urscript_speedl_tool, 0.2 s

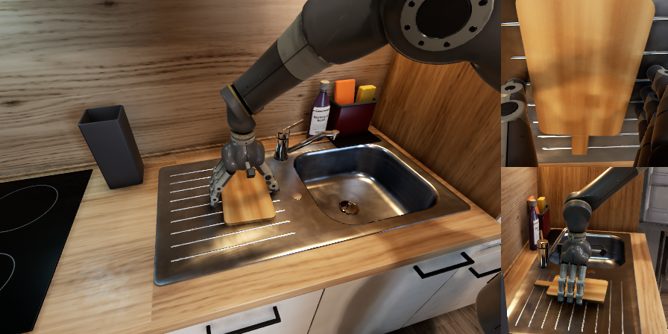R -23 505 527, -1 100 0, -99 -1 -17, 152, tips 0 -94 176, 30 91 178, 0 91 178, -30 90 178. Camera 1416, 0 62 78, 100 1 0

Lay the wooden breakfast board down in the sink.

speedl(in_tool([0.000, 0.000, 0.000, 0.00, 0.00, 0.00]), a=5)
rq_move(0)
set_thumb([0.000, 0.012, -0.004])
set_index([0.000, -0.020, 0.000])
set_middle([0.000, -0.017, 0.002])
set_ring([0.000, -0.022, -0.005])
